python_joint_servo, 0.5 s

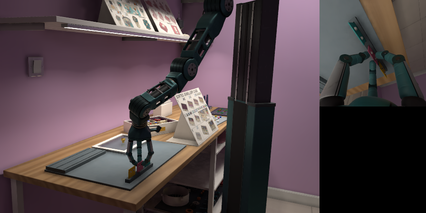R joints -24 32 36 -30 -94 -48, 460 116 60, -2 2 -100, 23 97 1, 17, tips 0 -17 152, 14 8 152, -15 8 152. Torso joints 840. Base. Camera 780 1248 489, -33 -93 -17, -94 33 2
arm.servo_j([-0.425, 0.556, 0.626, -0.516, -1.646, -0.840])
arm.gripper.move(0.017)
arm.move_thumb(0.000, -0.017, 0.152)
arm.move_index(0.014, 0.008, 0.152)
arm.move_middle(-0.015, 0.008, 0.152)
torso.move(0.840)
base.move(0.000, 0.000, 0.000)

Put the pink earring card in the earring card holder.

arm.gripper.move(0.006)
arm.move_thumb(0.000, -0.010, 0.152)
arm.move_index(0.009, 0.006, 0.152)
arm.move_middle(-0.009, 0.006, 0.152)
